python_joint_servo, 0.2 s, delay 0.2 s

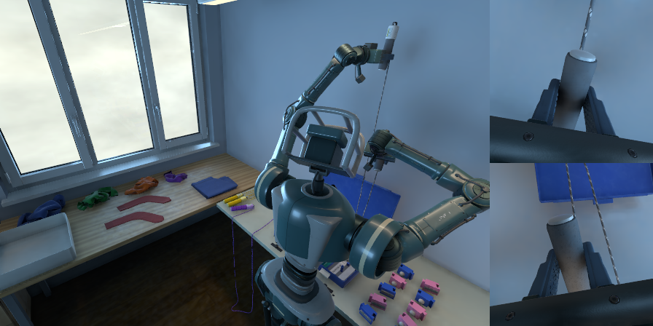R joints 115 24 -71 112 75 -95 73, 442 -9 612, 73 20 -66, -26 96 0, 30. L joints 141 16 -66 53 68 -72 30, 515 93 1006, 97 -25 -5, 25 97 0, 30. Torso joints 501. Base. Camera -578 -407 1064, 55 71 -44, 79 -61 -1
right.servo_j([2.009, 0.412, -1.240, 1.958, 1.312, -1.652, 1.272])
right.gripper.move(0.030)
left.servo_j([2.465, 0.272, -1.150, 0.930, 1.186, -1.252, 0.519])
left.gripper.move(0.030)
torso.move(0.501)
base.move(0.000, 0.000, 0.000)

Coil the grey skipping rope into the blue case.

right.servo_j([1.934, 0.427, -1.296, 2.024, 1.320, -1.635, 1.322])
right.gripper.move(0.000)
left.servo_j([2.466, 0.269, -1.150, 0.932, 1.183, -1.252, 0.524])
left.gripper.move(0.000)
